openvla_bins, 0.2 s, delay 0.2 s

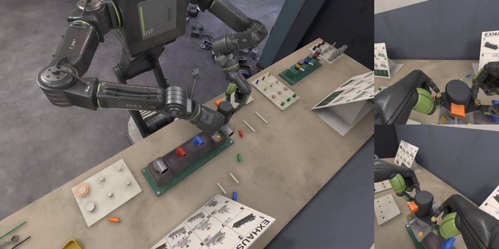R 91 -13 728, 12 13 98, 91 38 -16, 5, tips 15 32 124, 16 61 126, 6 44 75, -10 40 66, -21 39 59. L 172 -65 765, -23 81 54, -91 -37 17, 5, tips 15 -33 124, 16 -61 125, 6 -44 74, -10 -40 66, -21 -39 59. Base. Camera 821, 6 -53 -85

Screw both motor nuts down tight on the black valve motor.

128 128 128 127 130 131 0 129 130 126 129 125 127 128 128 126 128 128 126 128 128 127 128 128 128 128 131 131 0 128 125 128 129 131 127 128 128 126 128 128 126 128 128 126 128 128 128
